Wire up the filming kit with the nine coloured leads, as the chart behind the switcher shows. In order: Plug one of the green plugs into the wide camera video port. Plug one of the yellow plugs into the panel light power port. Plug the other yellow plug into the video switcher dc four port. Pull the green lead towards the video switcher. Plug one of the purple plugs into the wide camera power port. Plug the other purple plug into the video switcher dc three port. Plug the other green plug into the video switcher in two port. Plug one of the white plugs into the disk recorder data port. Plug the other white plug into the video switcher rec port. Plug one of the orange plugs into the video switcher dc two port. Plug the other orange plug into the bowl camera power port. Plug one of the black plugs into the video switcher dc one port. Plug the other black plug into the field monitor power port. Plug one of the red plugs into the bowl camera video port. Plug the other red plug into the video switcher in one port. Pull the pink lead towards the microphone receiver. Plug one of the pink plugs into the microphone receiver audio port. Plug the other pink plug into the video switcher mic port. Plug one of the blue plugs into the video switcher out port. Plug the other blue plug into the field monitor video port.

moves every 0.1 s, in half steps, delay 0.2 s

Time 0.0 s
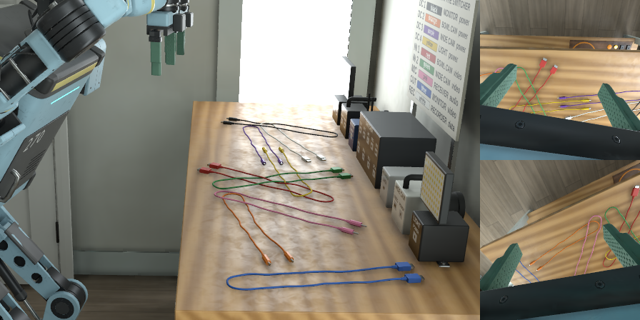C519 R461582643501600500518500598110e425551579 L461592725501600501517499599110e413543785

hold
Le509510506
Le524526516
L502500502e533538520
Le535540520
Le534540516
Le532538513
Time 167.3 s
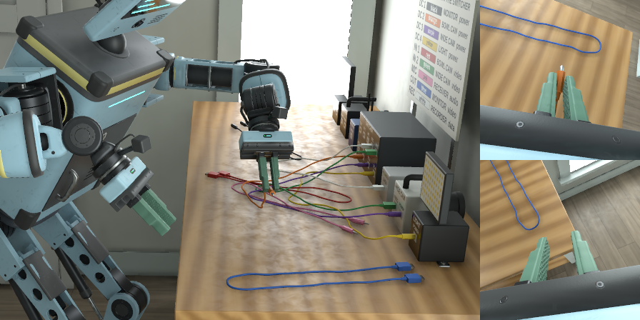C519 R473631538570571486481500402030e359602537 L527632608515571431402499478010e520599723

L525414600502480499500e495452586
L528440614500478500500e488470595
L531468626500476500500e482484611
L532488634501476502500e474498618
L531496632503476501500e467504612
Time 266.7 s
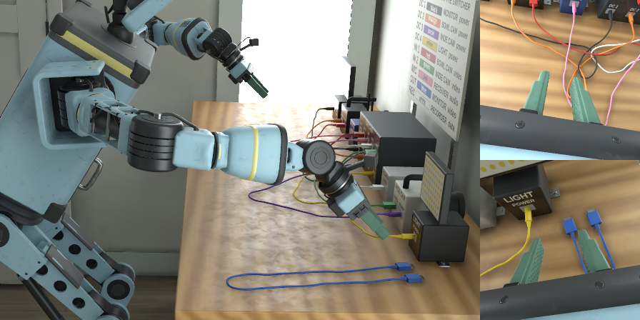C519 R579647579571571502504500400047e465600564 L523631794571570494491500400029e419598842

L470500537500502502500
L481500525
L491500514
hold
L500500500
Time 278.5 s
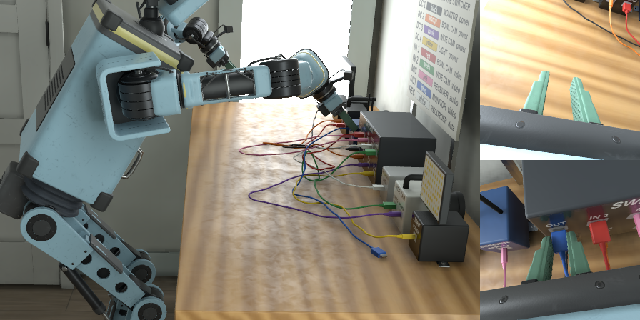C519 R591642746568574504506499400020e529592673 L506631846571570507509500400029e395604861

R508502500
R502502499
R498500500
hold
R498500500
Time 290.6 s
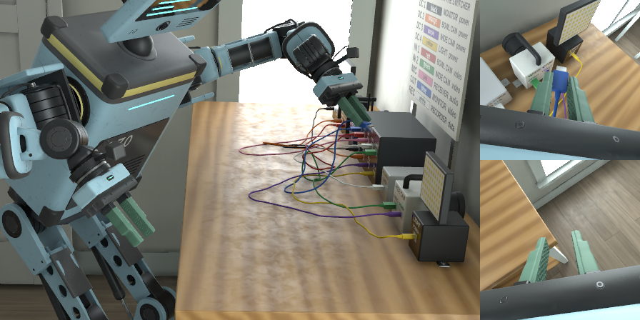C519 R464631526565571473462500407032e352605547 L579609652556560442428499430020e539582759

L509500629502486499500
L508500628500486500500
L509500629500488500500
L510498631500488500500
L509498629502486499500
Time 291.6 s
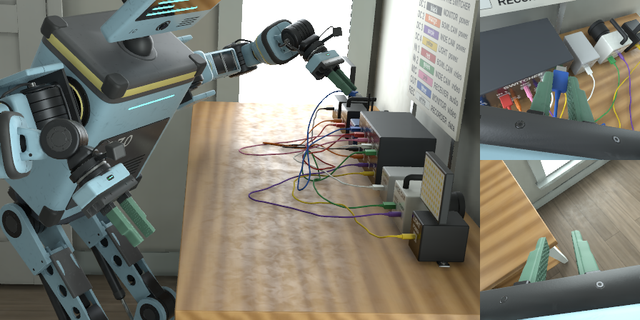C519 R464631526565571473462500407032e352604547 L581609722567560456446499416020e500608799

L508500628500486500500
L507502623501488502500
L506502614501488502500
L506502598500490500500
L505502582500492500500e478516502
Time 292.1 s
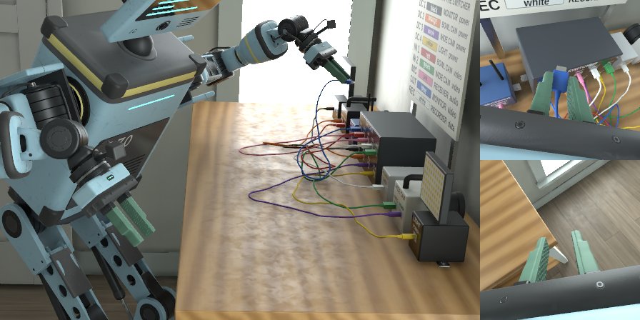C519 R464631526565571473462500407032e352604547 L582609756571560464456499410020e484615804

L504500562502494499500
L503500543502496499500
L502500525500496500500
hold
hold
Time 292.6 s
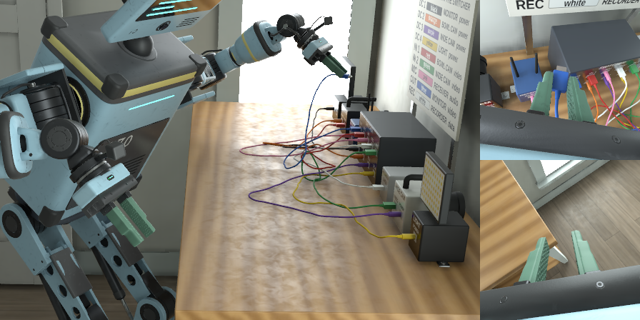C519 R464631526565571473462500407032e353605547 L582610770573560468460500408020e480617805

hold
hold
hold
B500500501
B499502509
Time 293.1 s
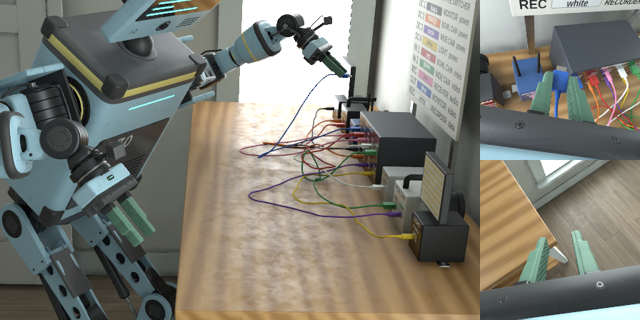C519 R464631526565571473462500407032e353605547 L582610771573560468461499408020e480617805

B497506523
B495510540
B493513553
B492516563
B491517568
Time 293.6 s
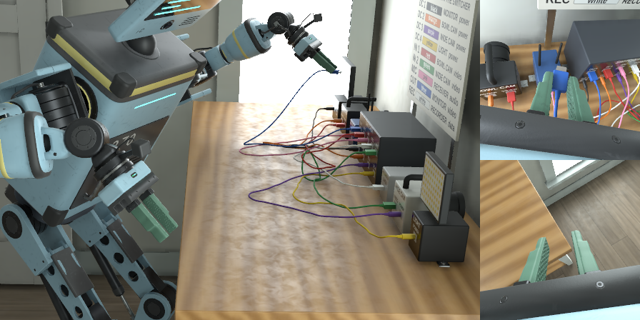C519 R477631534567571479470500405032e361605546 L574610787576560475469500405020e472617811

B491517570
B491515565
B492513556
B494510543
B497507528
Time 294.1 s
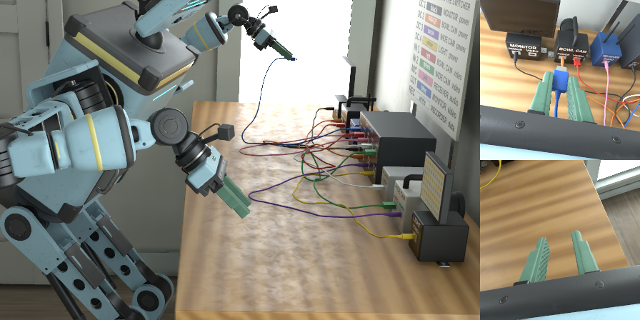C519 R511631563570571496494500400032e396604546 L543610833580560494493499400020e438617830

B499503512
hold
hold
hold
hold
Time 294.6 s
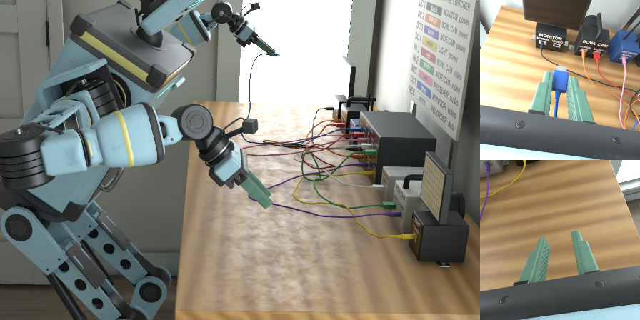C519 R519631573571571501501500400032e408605549 L532610844580560499500499400020e425617835

hold
L510510500
L522524500
L537540504
L552550506
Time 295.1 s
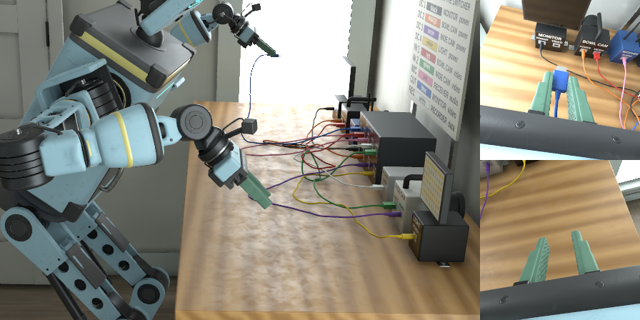C519 R519631573571571501501500400032e408605549 L534611844580560499500499400020e425617835

L570562507e538492508
L582570507e552488510
L588574506e556480509
L586578506e558480507
L578586505e561482504
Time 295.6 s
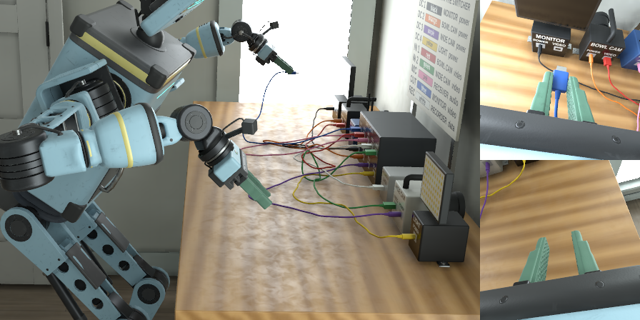C519 R519631573571571501501500400032e408605549 L551627846580561500500500400020e433615837

L568592505
L561582502
L557568501498500500500
L553550501
L543536501
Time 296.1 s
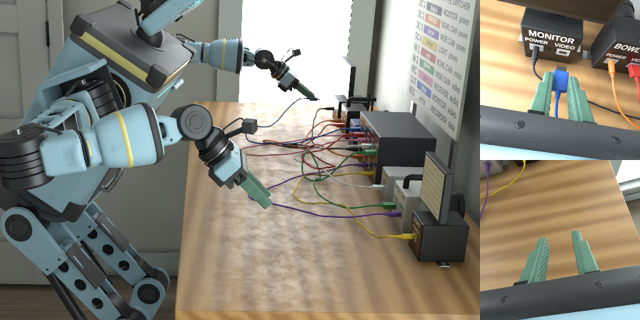C519 R519631573571571501501500400032e408605549 L571651847580560500500500400020e453607838

L531526501
L520516501
L510508500
hold
hold
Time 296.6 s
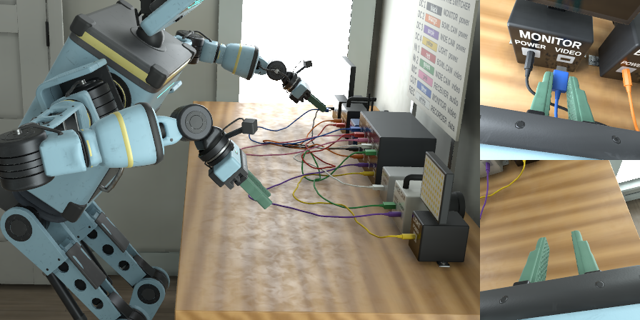C519 R519631573571571501501500400032e408605549 L579657848580560500500500400020e462604836

hold
L509502494500498500500
L518506489
L521506490500498500500
L516502497
L514500500
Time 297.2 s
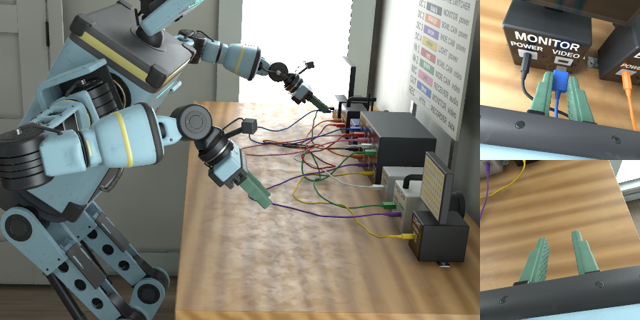C519 R519631573571571501501500400032e408605549 L582657847580560501501500400020e466603836

L514500502
hold
hold
hold
L510500500
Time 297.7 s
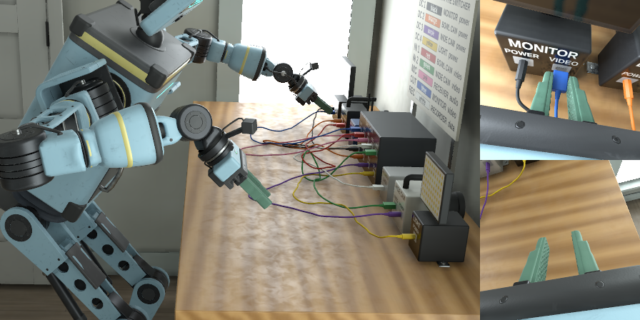C519 R519631573571571501501500400032e408605549 L584657847580561501502500400020e468603835

L516500499
L518500499
L520500499
L520500499
hold
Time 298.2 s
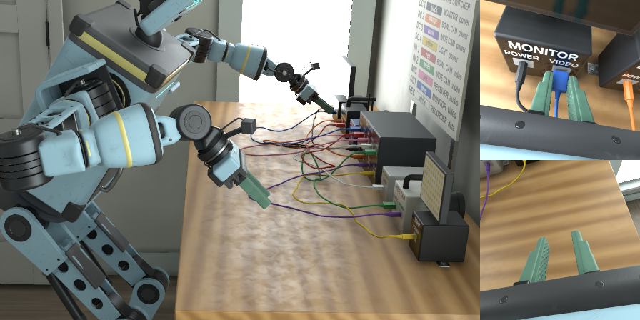C519 R519631573571571501501500400032e408605549 L585657847579561501502500400020e470602834

L508500499
L502500500
L498500498
L493498497
L493498497
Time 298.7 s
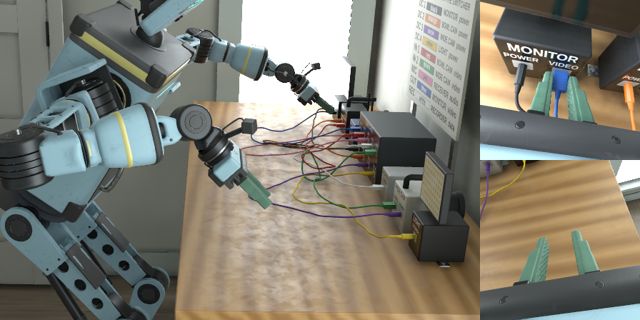C519 R519631573571571501501500400032e408605549 L585657847580560502502500400020e469603834

hold
hold
L498498498500500500500
hold
hold
hold
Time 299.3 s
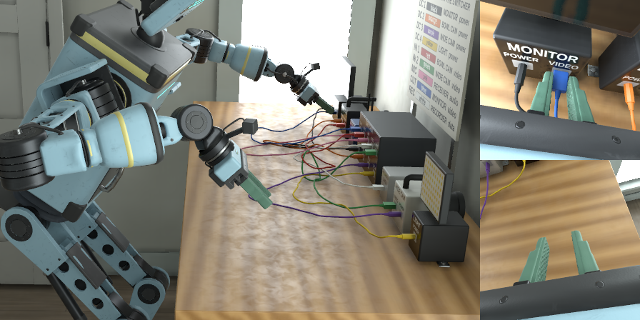C519 R519631573571571501501500400032e408605549 L585658847580560502502501400020e469603835

L500500500
hold
hold
hold
L500500500500500500512
hold
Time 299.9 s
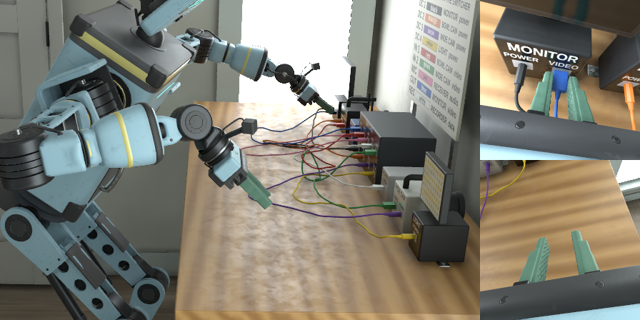C519 R519631573571571501501500400032e408605549 L585658847580560502502500400020e469603834

hold
hold
L496498499
L482488499
L465476500
L451462498500502500500
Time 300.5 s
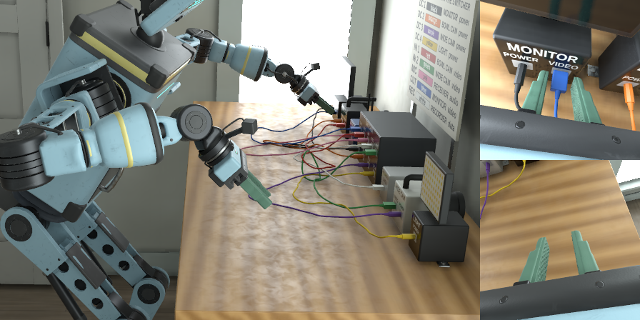C519 R519631573571571501501500400032e408605549 L585657847580560502502500400032e467603835

L445448489
L445434465500506502500
L451426435501510504500
L459430414501514506500
L465444400501516506500
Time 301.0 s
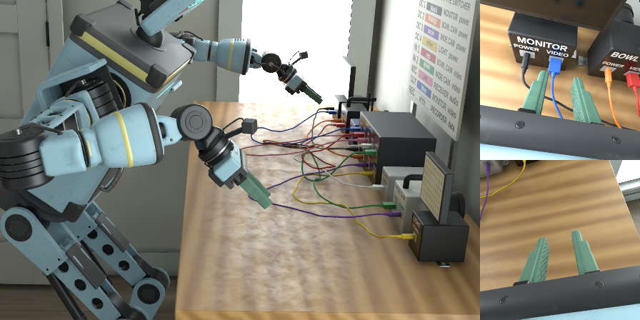C519 R519631573571571501501500400032e408605549 L572644841579561499499500400032e451607838

L465468390501516508500e494508499
L464488384499518508500
L464498380499518508500
L462502383501518508500
L463498387501518506500
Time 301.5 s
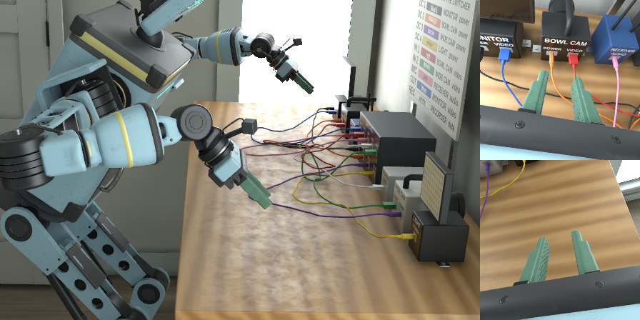C519 R519631573571571501501500400032e408605549 L563634813575565488485500401032e449608838

L467494398501516506500
L473492413501514506500
L478490429501512506500
L483490446501510504500
L487492462500506502500
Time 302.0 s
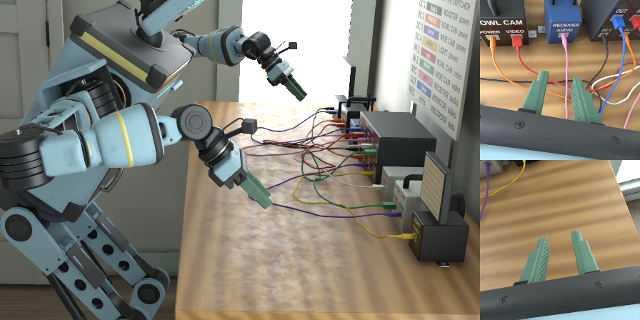C519 R519631573571571501501500400032e408605549 L555632786569570480471500404032e454605838

L493496481
hold
hold
hold
hold
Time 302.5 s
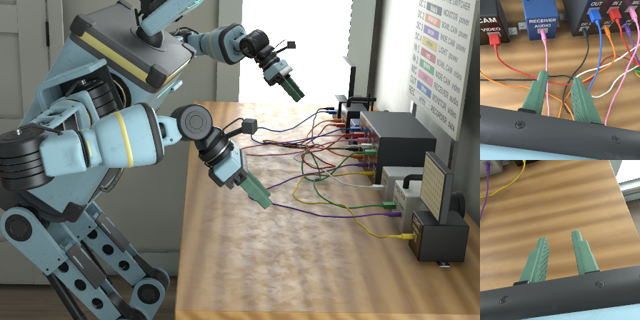C519 R519631573571571501501500400032e408605549 L553631779567571477468500405032e456604838

hold
hold
hold
hold
hold
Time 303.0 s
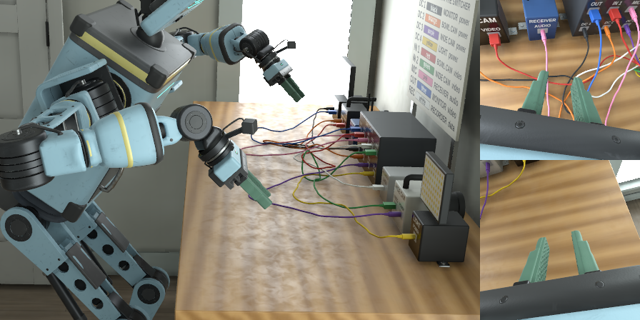C519 R519631573571571501501500400032e408605549 L553631779567571477468500405032e456604838

hold
hold
hold
hold
hold
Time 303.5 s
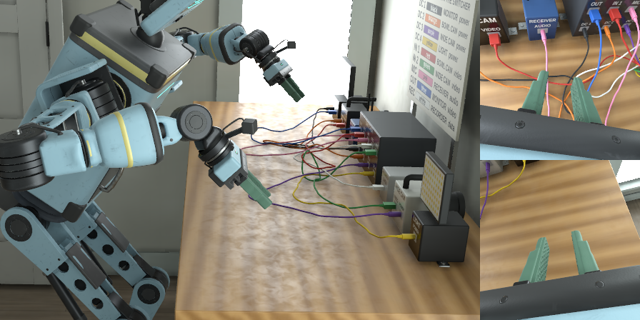C519 R519631573571571501501500400032e408605549 L553631779567571477468500405032e456604838

done
